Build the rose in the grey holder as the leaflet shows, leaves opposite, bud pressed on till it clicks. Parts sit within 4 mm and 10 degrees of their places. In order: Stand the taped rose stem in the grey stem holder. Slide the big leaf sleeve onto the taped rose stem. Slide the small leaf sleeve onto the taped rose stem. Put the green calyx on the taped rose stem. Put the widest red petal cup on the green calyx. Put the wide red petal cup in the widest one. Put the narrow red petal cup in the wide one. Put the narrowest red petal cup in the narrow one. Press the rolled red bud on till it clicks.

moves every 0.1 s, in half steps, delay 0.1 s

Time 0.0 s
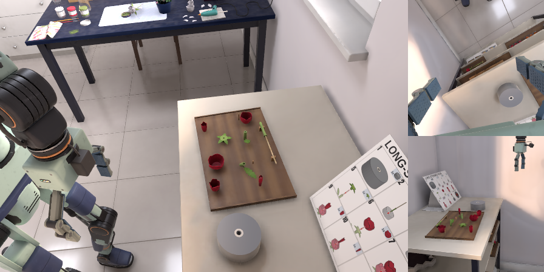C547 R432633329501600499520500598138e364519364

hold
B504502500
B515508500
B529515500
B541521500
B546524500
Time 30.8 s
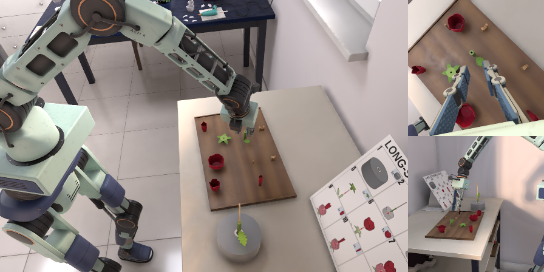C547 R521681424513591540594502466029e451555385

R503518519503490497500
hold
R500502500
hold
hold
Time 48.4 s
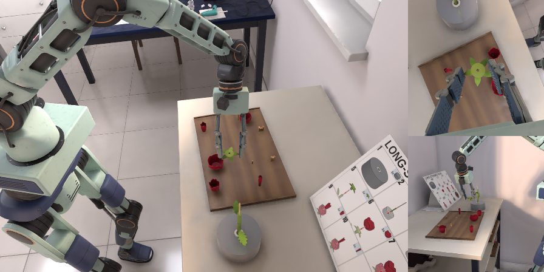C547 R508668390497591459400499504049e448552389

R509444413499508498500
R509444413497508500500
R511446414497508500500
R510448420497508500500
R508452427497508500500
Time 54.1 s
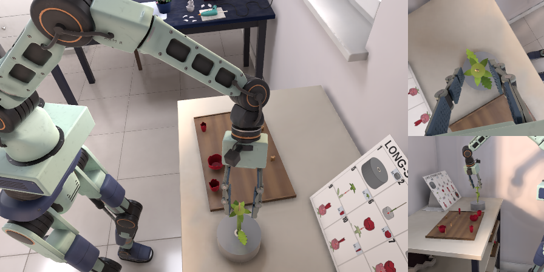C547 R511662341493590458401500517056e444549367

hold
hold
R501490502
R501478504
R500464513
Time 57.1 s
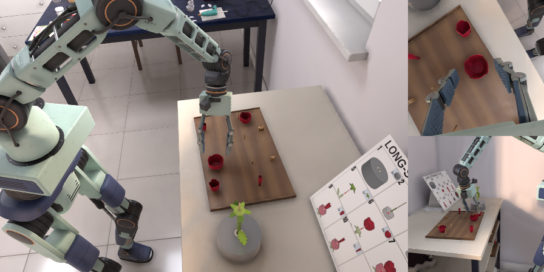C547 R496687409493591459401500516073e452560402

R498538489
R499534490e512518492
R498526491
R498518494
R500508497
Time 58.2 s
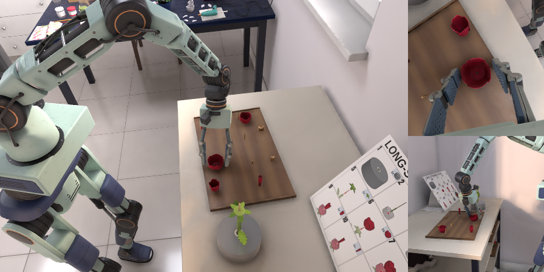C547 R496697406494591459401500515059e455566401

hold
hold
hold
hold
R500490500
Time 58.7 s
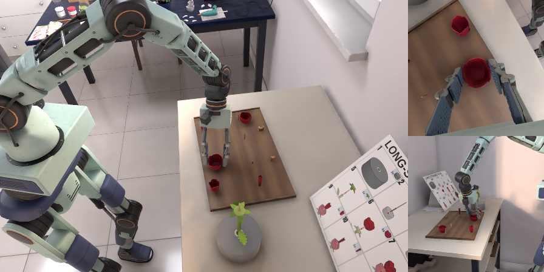C547 R496697406494591459401500515050e455566401

R500476497
R504458483500498500500
R511444467501494502500
R514438446503492503500
R518436429500492503500
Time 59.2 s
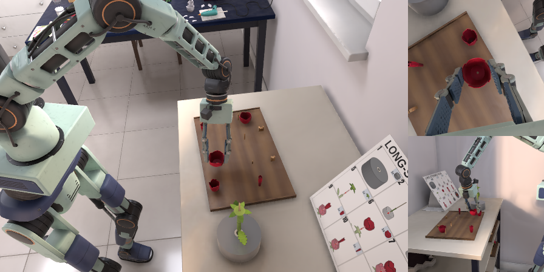C547 R498686401495591460401500511050e452559397

R520436422500490503500
R520436419500488503500
R517436422500490503500
R517432422498490501500
R517432425499488498500
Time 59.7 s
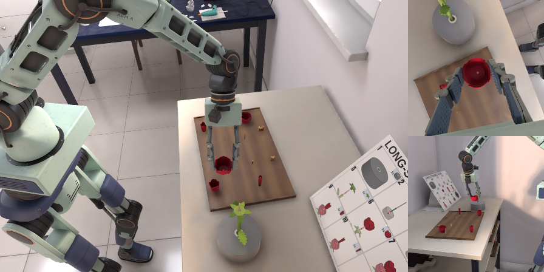C547 R503668380497591460400497502050e445547384

R514430425499488498500
R511430427499488498500
R513430429499488498500
R509438437499490498500
R507450447499492498500
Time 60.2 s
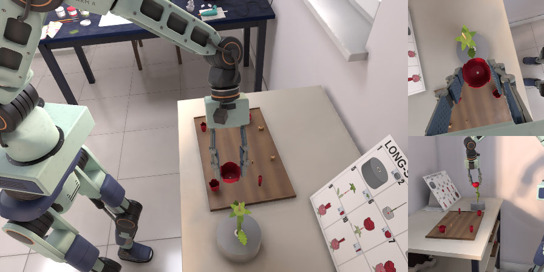C547 R506649359503591459401499490050e433537374

R506468461499494498500
R505486475499496498500
R504496489
hold
hold
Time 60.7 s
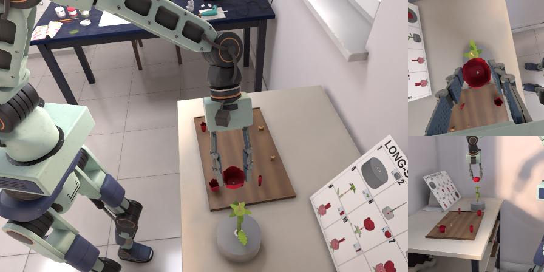C547 R507643351506591459401500486050e428534371

hold
R500502494
R503502485
R506500471
R510500462
R510502460
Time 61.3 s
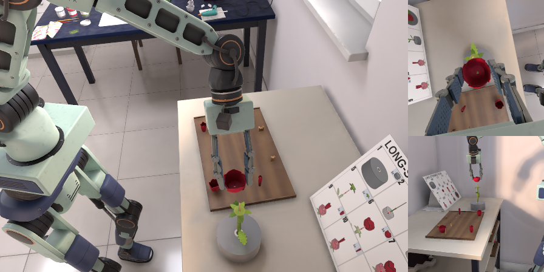C547 R508643348506591459401500486050e429534370

R510504460
R506508474
R504512489
R500508497
R500502500
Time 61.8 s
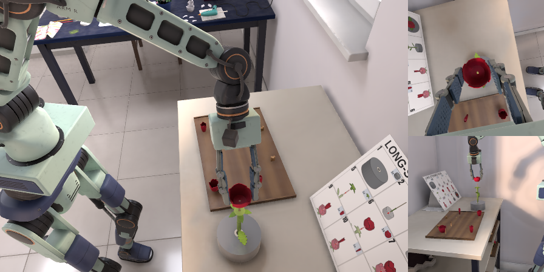C547 R510645340506591459401500486050e431536366

hold
hold
hold
R500504500
R500508500
R500510500
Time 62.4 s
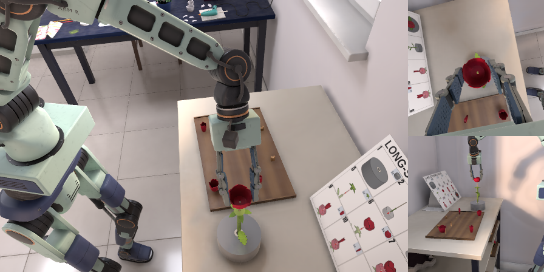C547 R510645340506591459401500486050e431536366

R500510500
R500510500
R501510502502498499500
R501510502
R500510500500500500500
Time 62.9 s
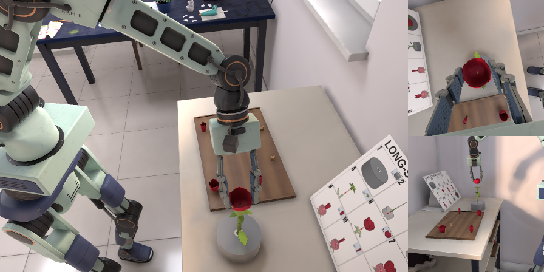C547 R510648340507591459401500485050e432537366

R499512498
R500510500
R498510501
R498510501
R500510500
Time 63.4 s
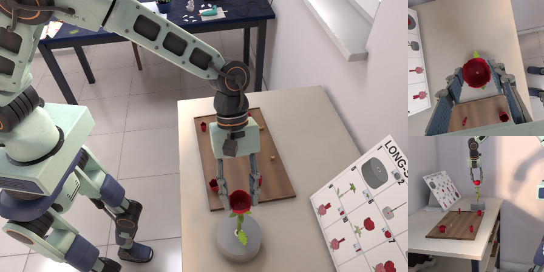C547 R510651340506591459401500485050e433538366

R500510500
R500510500
R499510498
R499510498
R500508500
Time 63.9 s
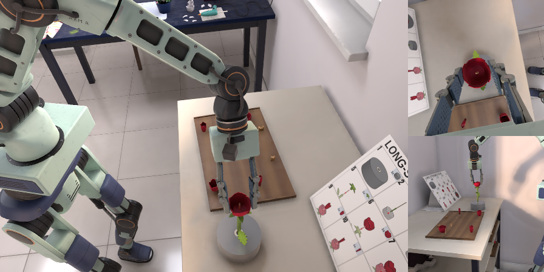C547 R510654340506591459401500485050e434539366

hold
hold
R500500500
hold
R500500500500500500516
hold
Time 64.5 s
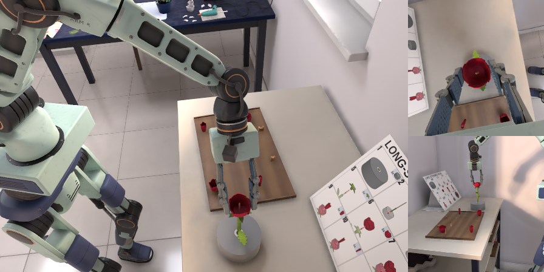C547 R510655340506591459401500485050e434539366

hold
hold
hold
hold
R500490503
R498478507
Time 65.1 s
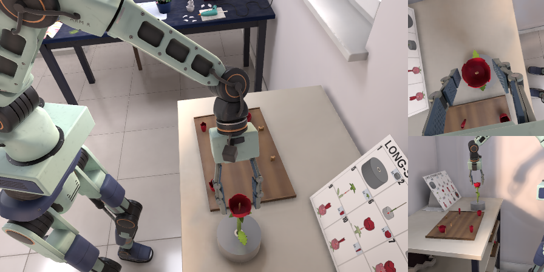C547 R510655340506591459401500485066e434539366

R500466516
R502464527501498502500
R511484556501494502500
R515512582500492503500
R518528595500494503500e531522526
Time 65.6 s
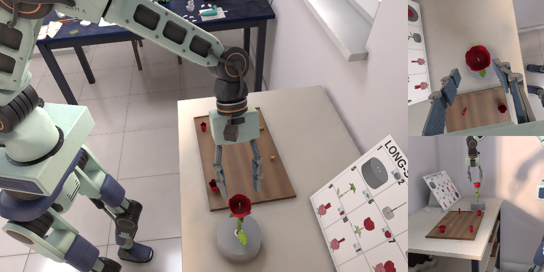C547 R511648350507591460402500482066e432537369

R518534595500494503497
R518534595501494502500
R515534598501494502500
R515534598501492502500
R514534596501492502500
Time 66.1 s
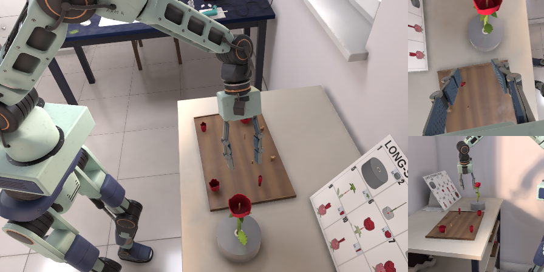C547 R516658376507592460403497477063e441544378

R514532599503494500500
R514530596503494500500
R512530597503494500500
R511528599503494500497
R511526599502494499500
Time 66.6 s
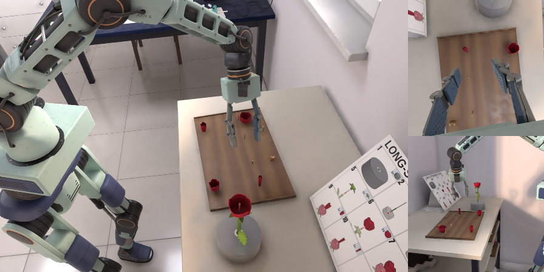C547 R520666404508592463404497471063e449554391

R511526599502492499500
R509526600502492499500
R509524600503494497500
R508522601503494497500
R508522601504492499500
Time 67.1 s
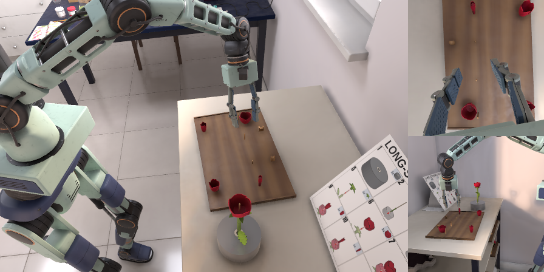C547 R522673431511593464406498465060e454566406

R506524603504492499500
R505524595503492497500
R505524585502492496500
R505524570503492497500
R504524544502494499500
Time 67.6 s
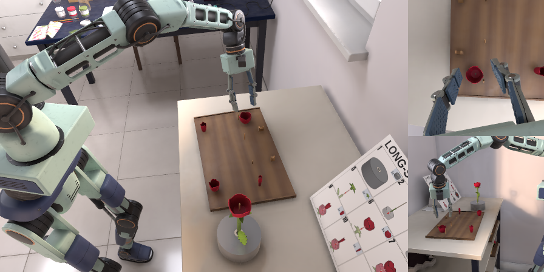C547 R524679457514593467409499459060e454582423

R503520519
R502512506502498499500
hold
hold
hold
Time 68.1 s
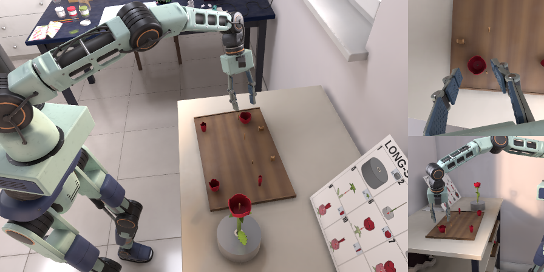C547 R524683461515594468410500456060e453588427

R502506499
R502514496499500498500
R502528493496500498500
R502538493496498498500
R503540492496498498500
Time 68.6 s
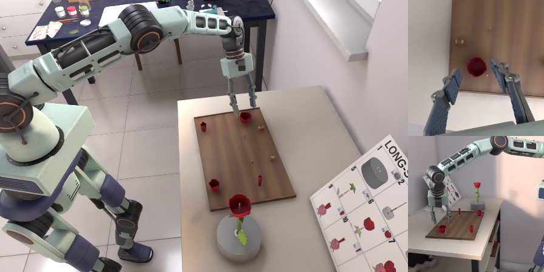C547 R525687460516593467410500456060e453590427

R505536490
R505526493
R503518495
R500508497
hold
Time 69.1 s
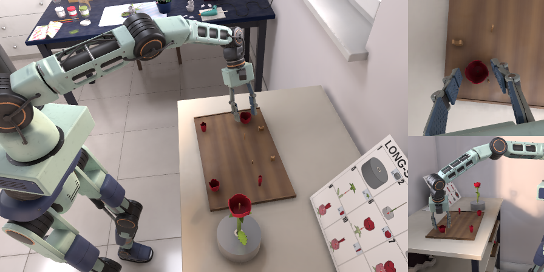C547 R526695458517592465410500456060e454596428

hold
hold
R500500500500500500472
hold
hold
hold
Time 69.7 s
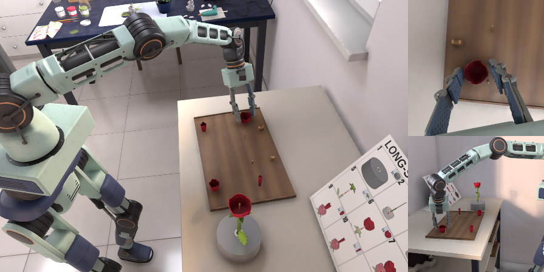C547 R526695458517592465410500456047e454596428

hold
hold
R500500500500500500492
hold
R500500500500500500504
hold
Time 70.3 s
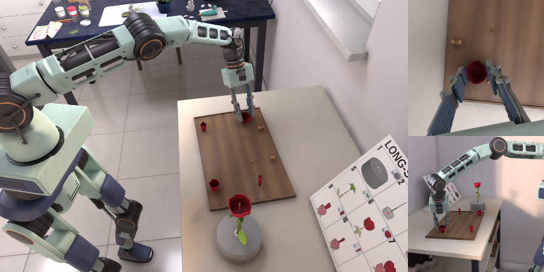C547 R526695458517592465410500456038e454596428

hold
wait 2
R500490500
R500478497e503482485
R499462477500498500500e508454469
R498452454501494502500e509428455
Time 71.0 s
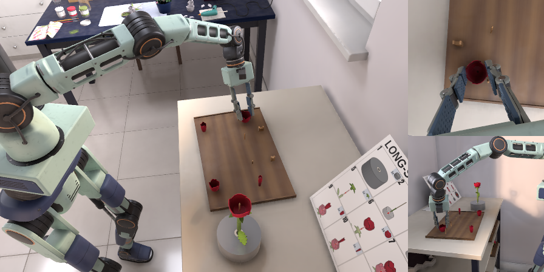C547 R526693458517592466410500456038e454594427

R497448432501492504500
R492450414500494506500
R490454408500494506500
R489456407500494506500
R487458408500494506500
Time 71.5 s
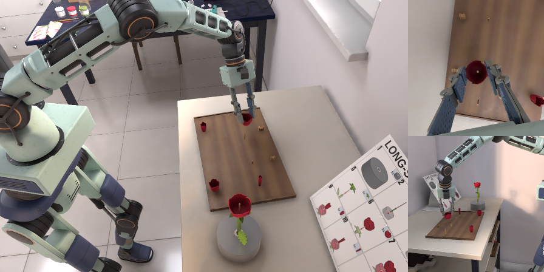C547 R524680439518593467414499450038e455571411

R487458408500494503500
R486458407500494503500
R484458408500494503500
R484460408500496503500
R482460405498496501500
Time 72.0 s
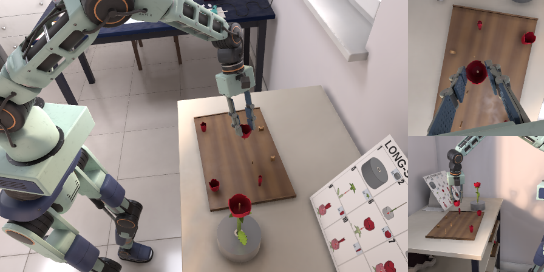C547 R520668413517593469417497444038e449553393

R480460409498494501500
R480460409500494500500
R479460408500494500500
R477460406499494498500
R476458407499494498500
